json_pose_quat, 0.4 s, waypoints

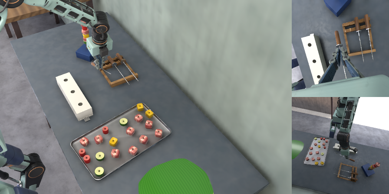R 577 174 126, 0 27 -96, 100 2 1, 3. Base. Camera 212 -843 1042, 36 58 -73, 86 -52 1
{"arm": {"position": [0.577, 0.174, 0.126], "rotation": [0.096, -0.693, -0.708, -0.098], "gripper": 0.003}, "base": [0.000, 0.000, 0.000]}

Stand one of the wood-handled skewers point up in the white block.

{"arm": {"position": [0.515, 0.133, 0.158], "rotation": [-0.064, -0.678, -0.730, 0.060], "gripper": 0.000}}
